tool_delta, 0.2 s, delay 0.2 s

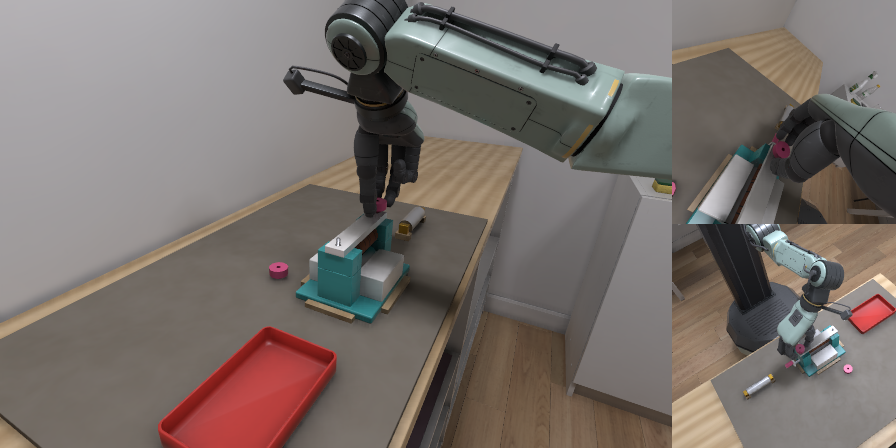R 69 207 560, -1 100 0, 46 0 89, 34, tips 19 30 149, 31 83 150, 8 82 149, -13 48 79. Camera 334, 1 41 91, 100 -2 0

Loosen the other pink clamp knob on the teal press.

R499499500499499553501t500500500i500500500m500500500r500500500
